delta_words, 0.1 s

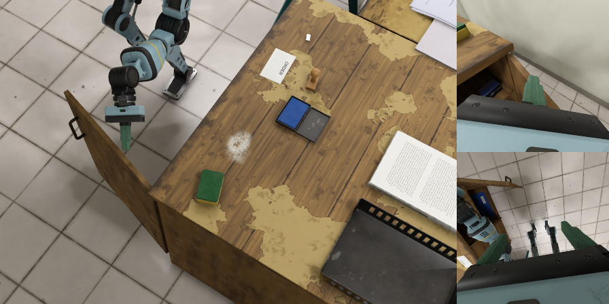R -501 1147 1143, 0 100 0, -85 0 53, 110. L -264 1452 752, 4 47 -88, -99 14 3, 0. Camera 2216, 3 89 45, 100 -3 0

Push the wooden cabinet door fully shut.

R right 0 L left 52 up 6 away 5 tipaway 8 cw 4 tipright 2 open 1
